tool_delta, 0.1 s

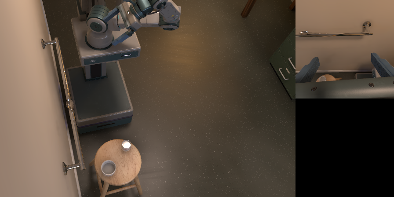R -30 894 800, -72 65 -24, -34 -4 94, 110. Camera 2233, 11 87 49, 99 -13 0

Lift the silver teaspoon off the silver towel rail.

R500500500500500500492
